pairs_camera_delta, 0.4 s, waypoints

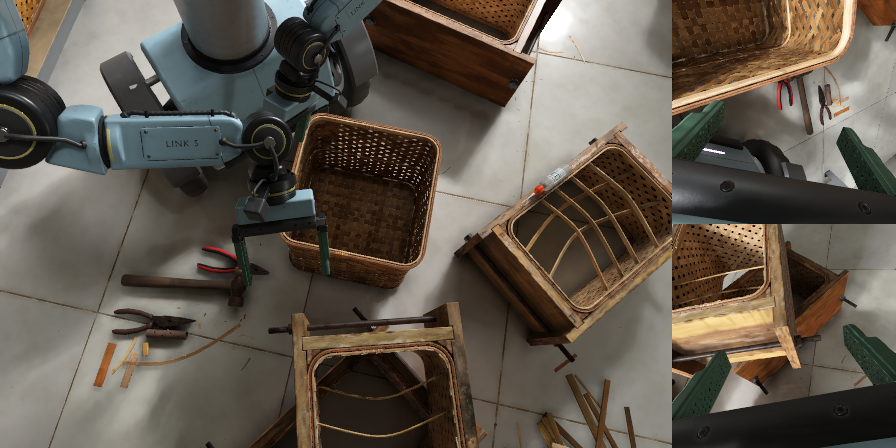R -77 73 723, 10 93 36, -99 13 -4, 110. L -104 -149 905, -23 69 69, -49 53 -69, 110. Camera 1179, 1 -28 -96

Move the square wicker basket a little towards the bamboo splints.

R: position x=+0 y=+0 z=+0 | L: position x=+3 y=+4 z=+11 rotation rx=-12.5 ry=+32.3 rz=+25.1
